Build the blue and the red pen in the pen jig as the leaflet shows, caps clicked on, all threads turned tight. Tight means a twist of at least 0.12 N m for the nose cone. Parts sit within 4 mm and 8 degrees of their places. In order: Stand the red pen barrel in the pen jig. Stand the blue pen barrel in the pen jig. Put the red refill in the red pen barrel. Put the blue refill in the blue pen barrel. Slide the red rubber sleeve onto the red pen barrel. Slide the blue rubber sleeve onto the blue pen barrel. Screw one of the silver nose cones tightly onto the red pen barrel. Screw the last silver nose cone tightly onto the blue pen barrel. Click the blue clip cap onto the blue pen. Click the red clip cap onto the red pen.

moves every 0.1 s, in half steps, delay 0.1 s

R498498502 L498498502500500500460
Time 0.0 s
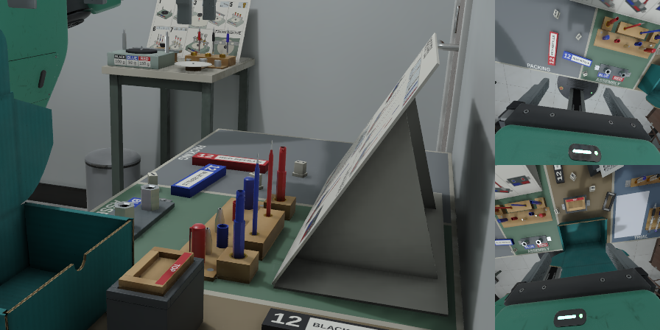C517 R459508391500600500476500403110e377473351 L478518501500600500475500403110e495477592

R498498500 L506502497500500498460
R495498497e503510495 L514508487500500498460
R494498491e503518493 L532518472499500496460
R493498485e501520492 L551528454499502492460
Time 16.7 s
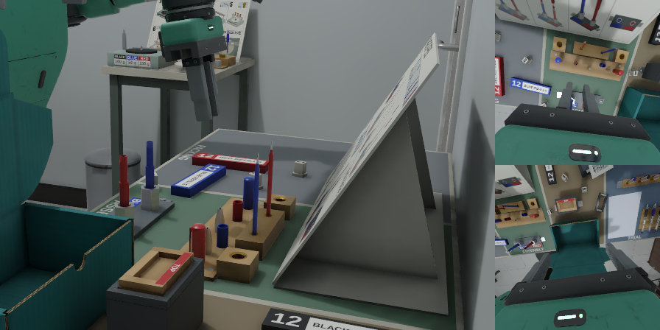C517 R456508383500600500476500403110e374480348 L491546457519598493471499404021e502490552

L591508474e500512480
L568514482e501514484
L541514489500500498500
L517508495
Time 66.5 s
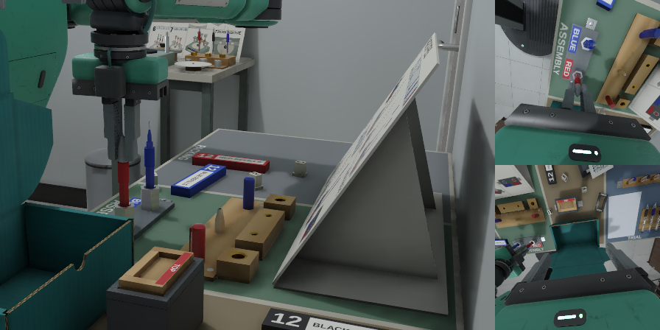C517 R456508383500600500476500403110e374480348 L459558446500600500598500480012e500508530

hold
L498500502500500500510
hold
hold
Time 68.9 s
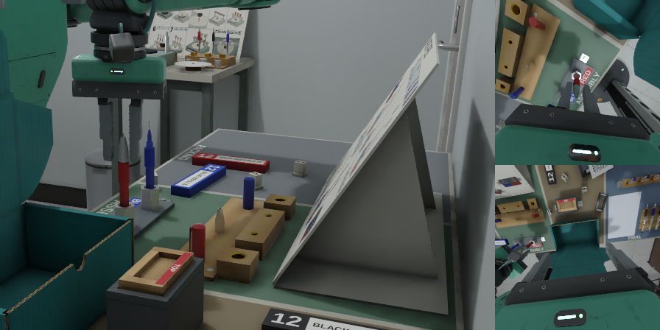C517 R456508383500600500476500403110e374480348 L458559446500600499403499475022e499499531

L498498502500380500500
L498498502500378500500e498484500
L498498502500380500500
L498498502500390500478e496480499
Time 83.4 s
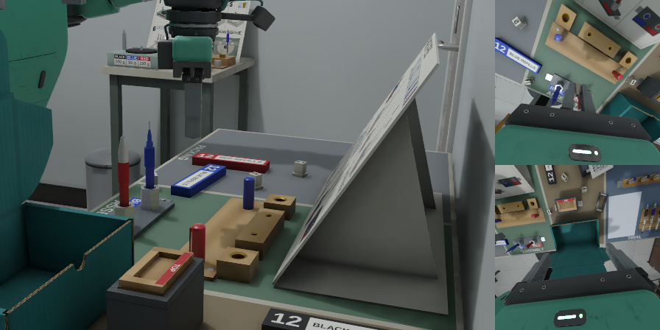C517 R456508383500600500476500403110e374480348 L477549457501600499523499403012e500483548

L434488549500420502500e492466524
L455502532500436502500e492476510
L479506516500464502500e496490503
L493502505500488500500e500500498
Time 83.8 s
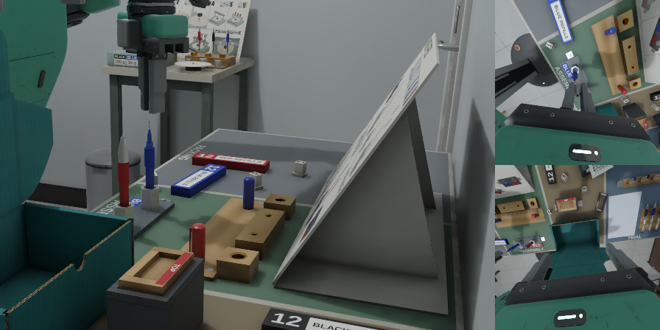C517 R456508383500600500476500403110e374480348 L465547466500600500570500428012e498477552

L498500502500498500500
hold
L498500502
L496516503500492500500
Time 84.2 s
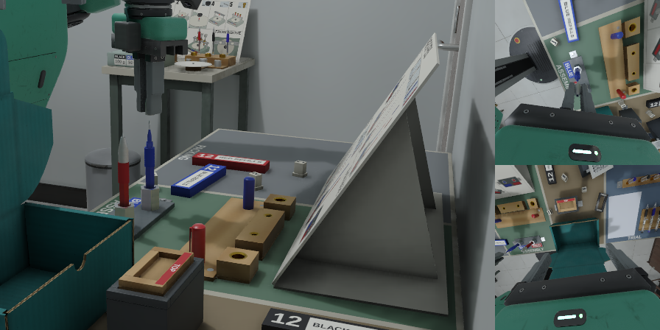C517 R456508383500600500476500403110e374480348 L465547466500600500571500430012e498477552

L496534501500486500500
L498542500500488500500
L498542502
L498530502
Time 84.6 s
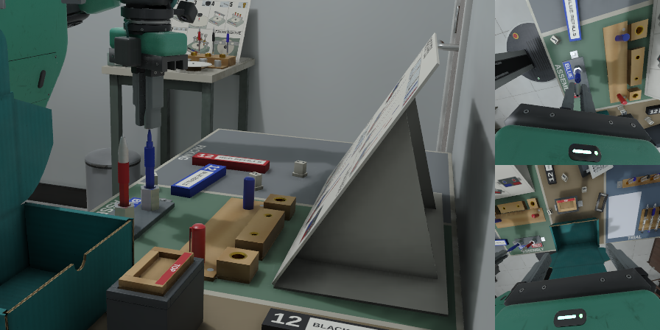C517 R456508383500600500476500403110e374480348 L464554466500600501576501435012e499481550

L498516502
L498508502
L498508502500508498500
L498504502500546498500
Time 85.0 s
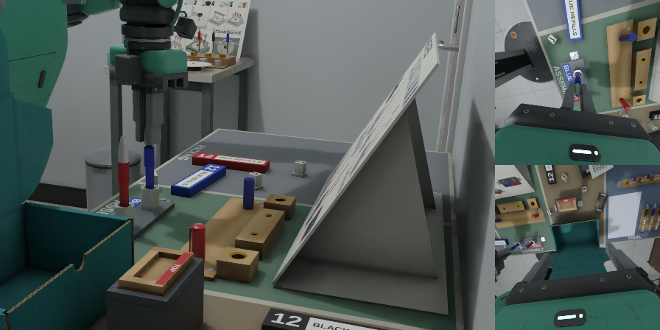C517 R456508383500600500476500403110e374480348 L464558466500600500576500435012e500482549

L498502502500586500500e506522501
L498502502500610502500
L498502502500620502500
L498502502498622500500e509530504
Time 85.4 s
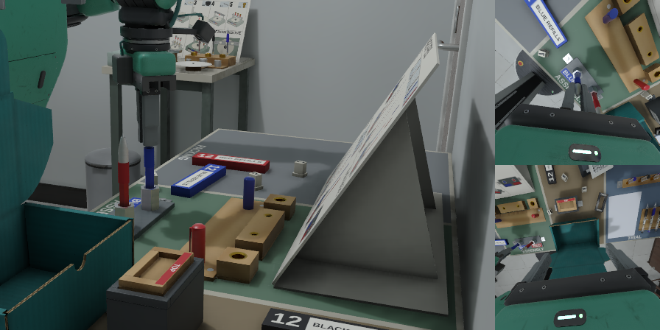C517 R456508383500600500476500403110e374480348 L464558466500600501522501402012e501487550

L499502504498622500500
L498502502500622500500
L498502502500622500500e504522499
L498502502500622500500
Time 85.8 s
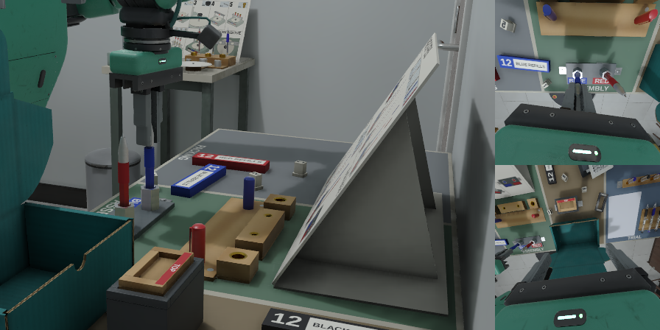C517 R456508383500600500476500403110e374480348 L464558466500600500437500422012e503492550

L498502502500622502500
L498502502500622502500
L498502502498624502500e505524503
L498502502498622500500
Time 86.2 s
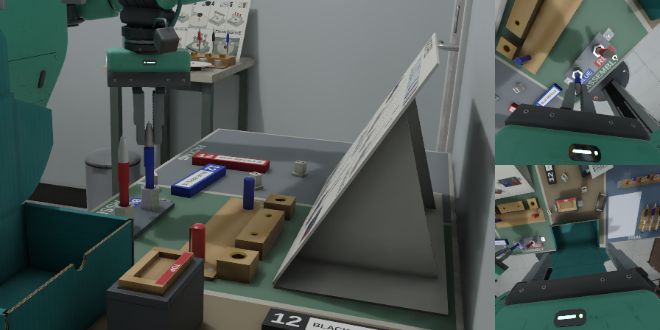C517 R456508383500600500476500403110e374480348 L465558466500600500400500501012e503497551

L498502500500622500500
L498502500500622500500e501518496
L498502500500622502500
L498502502500622502500
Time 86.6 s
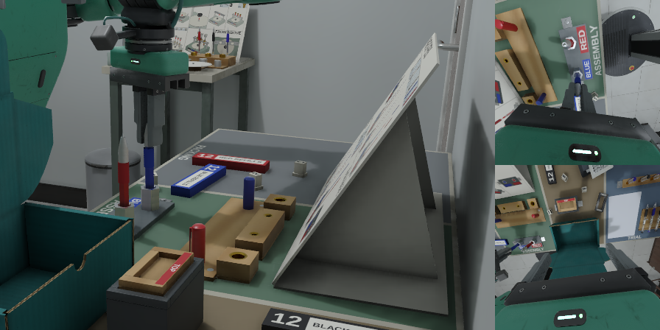C517 R456508383500600500476500403110e374480348 L465558466500600500438500579012e504500551

L496502503498622500500
L496502503498622500500e499514496
L496502503500622502500
L496502501500622502500
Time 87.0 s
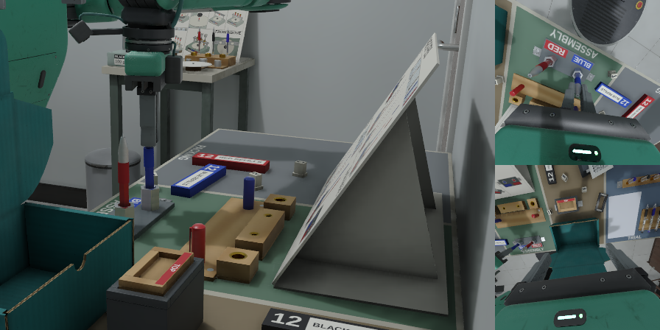C517 R456508383500600500476500403110e374480348 L465558466500600500522500598012e504503551

L498502500500622502500e502514498
L496502503500624500500
L496502503500622500500
L496502503500618500500
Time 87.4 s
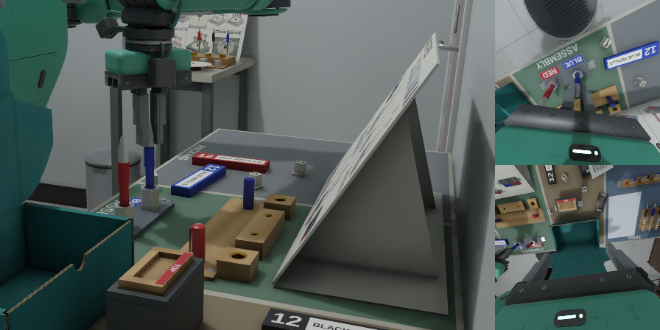C517 R456508383500600500476500403110e374480348 L465558466500600500590500543012e504505550

L498502502500606502500
L498502502500568502500
hold
hold
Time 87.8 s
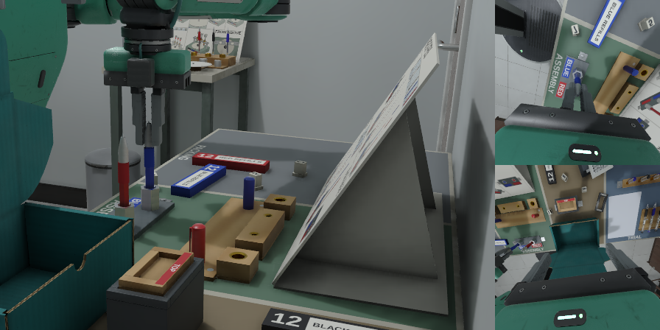C517 R456508383500600500476500403110e374480348 L464558466500600500599500483012e504507550

hold
L498502502500500500510
hold
hold
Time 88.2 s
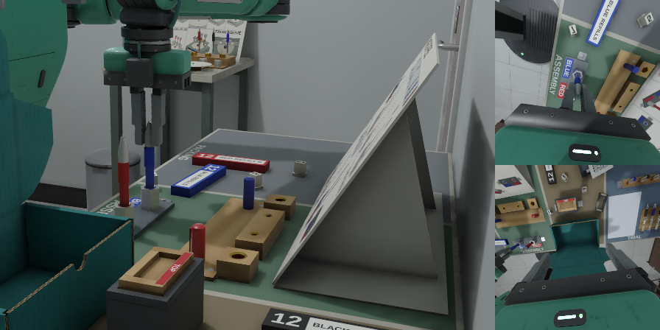C517 R456508383500600500476500403110e374480348 L464559465500600501598500483022e504508550

hold
L498498502500474500500e500492502
L498498502500428500500
L498496502500394500500
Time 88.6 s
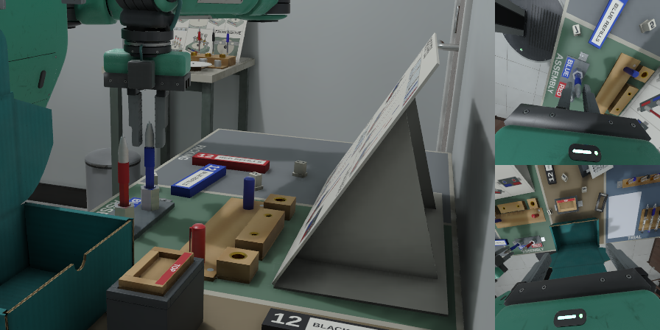C517 R456508383500600500476500403110e374480348 L464559466500600501600500507022e504506550

L498498502500382500500e501490504
L498498502500378498500
L498498502500380498500
L498498502500380498500e501490504
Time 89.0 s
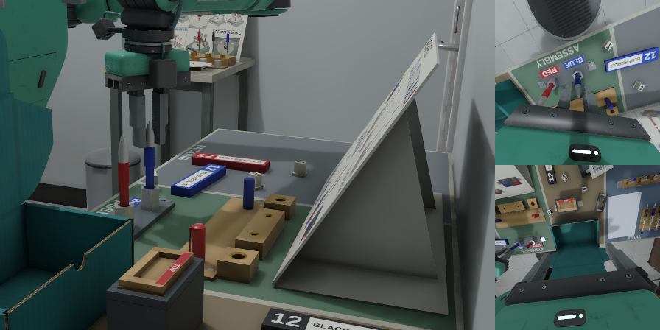C517 R456508383500600500476500403110e374480348 L464559466500600501558500582022e504504550

L498498502500378500500
L498498502500380500500e498484500
L498498502500380500500
L498498502500380498500
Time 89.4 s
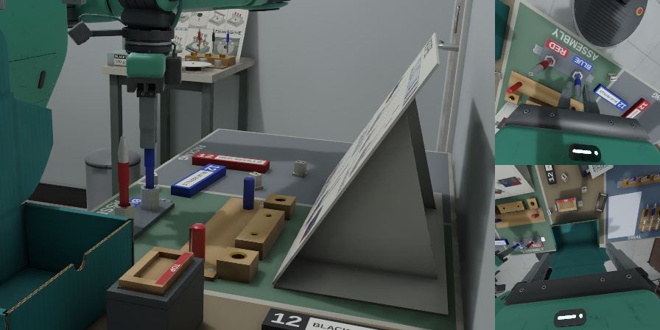C517 R456508383500600500476500403110e374480348 L464558466499600500472500596022e504501550

L498498502500380498500
L498498502500378500500e498482500
L498498502500380500500
L498496502500378500500
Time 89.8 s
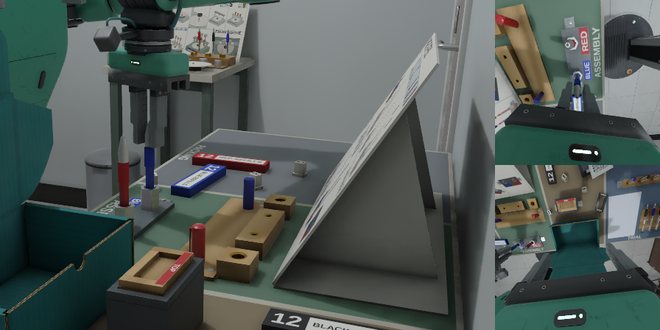C517 R456508383500600500476500403110e374480348 L464558466500600500408500538022e504498551

L499498504500378500500e498484502
L499498504500380500500
L498498502500380498500e495476497
L498498502500378498500
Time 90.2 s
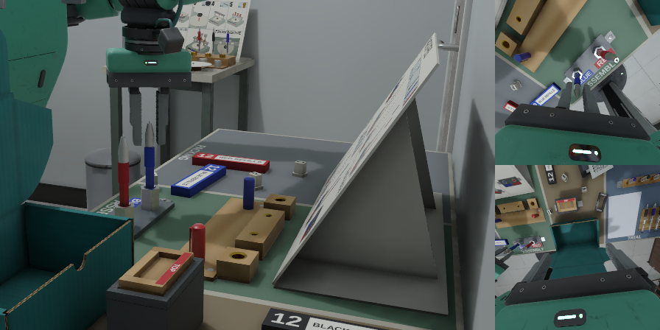C517 R456508383500600500476500403110e374480348 L464558466500600500412500452022e503493550

L498496502498378500500
L498498502498380500500e496480501
L500498502500382500500
L498498502500408500478
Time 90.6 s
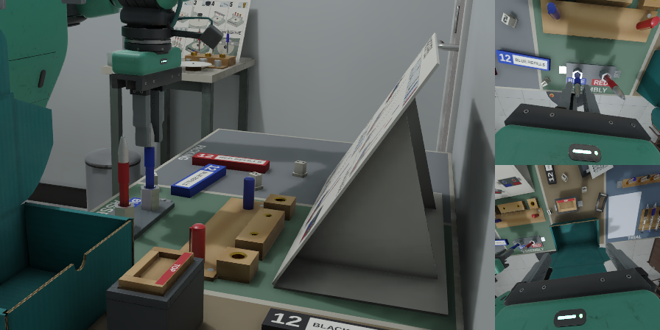C517 R456508383500600500476500403110e374480348 L465558466500600500483500401022e502489550

L498498502500454500500
hold
hold
L498498502500528500500
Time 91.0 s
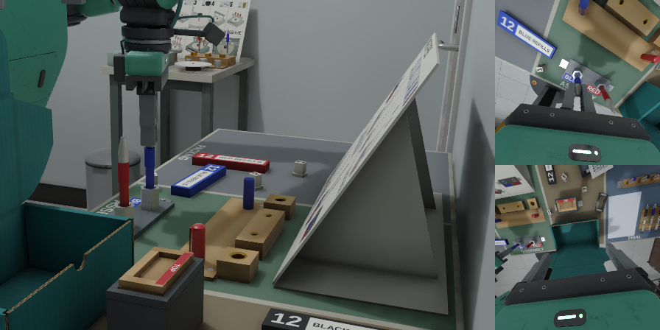C517 R456508383500600500476500403110e374480348 L465558466500600500503500400012e502488550

L498498502500574500500e502510500
L498498502500606500500
L498500502500618500500
L498500502500620500500
